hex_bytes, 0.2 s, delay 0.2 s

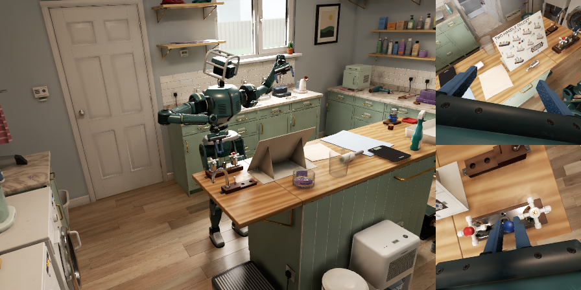R -35 778 1796, 18 89 -42, -92 0 -38, 20. L 465 433 2276, 2 57 -82, -90 36 23, 110. Base. Camera 1811, -2 38 93, 100 6 0

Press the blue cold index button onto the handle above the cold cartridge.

7EE89F8687EC80082DFED800800800800800800000800800800
